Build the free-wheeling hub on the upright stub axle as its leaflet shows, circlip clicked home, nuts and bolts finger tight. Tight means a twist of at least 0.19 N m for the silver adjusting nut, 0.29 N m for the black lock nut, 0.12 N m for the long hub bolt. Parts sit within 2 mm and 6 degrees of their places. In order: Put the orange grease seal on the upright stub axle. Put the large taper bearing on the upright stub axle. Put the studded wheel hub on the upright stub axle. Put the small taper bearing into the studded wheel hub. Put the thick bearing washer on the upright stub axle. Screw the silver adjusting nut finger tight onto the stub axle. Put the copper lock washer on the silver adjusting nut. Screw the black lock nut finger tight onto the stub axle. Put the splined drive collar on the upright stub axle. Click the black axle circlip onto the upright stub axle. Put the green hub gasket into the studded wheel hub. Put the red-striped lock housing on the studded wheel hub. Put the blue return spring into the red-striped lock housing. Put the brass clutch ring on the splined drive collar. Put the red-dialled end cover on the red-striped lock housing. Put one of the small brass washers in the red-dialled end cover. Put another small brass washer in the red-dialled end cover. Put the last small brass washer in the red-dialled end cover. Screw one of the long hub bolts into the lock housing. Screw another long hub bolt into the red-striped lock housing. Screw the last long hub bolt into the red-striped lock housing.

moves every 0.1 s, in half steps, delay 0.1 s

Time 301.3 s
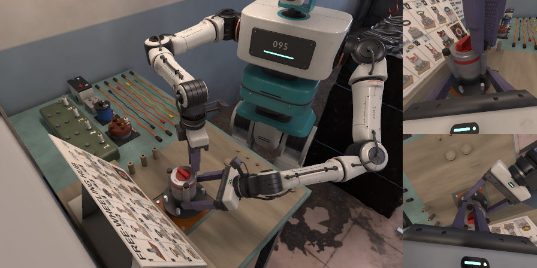C542 R496656385500600500546500411022e467595454 L491677376417550524528500596095e619639380

R500500500501390502500
R500500500501390502500e500490500
R500500500500390500500
R498500501500390500500
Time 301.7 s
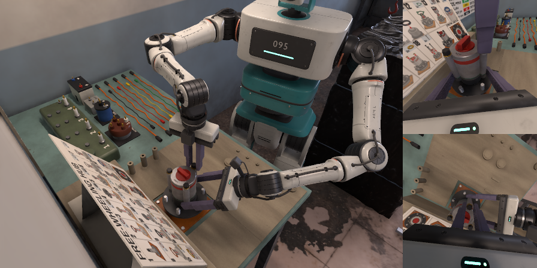C542 R496656385500600500594500465022e467594454 L491677376417550524528500596095e619639380

R500500500500388500500
R499500498500388500500e500492500
R499500498500390500500
R500500500500390500500
